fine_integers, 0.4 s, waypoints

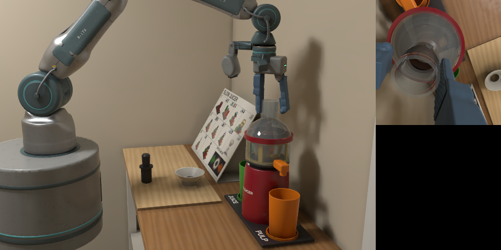R 544 -354 331, 0 0 -100, -52 85 0, 56. Camera -261 -1336 610, 48 84 -25, 87 -50 0
54357,-35424,33058,-8468,30209,48,5585

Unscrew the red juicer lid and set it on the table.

54971,-35149,33430,-3746,31186,-62,5585
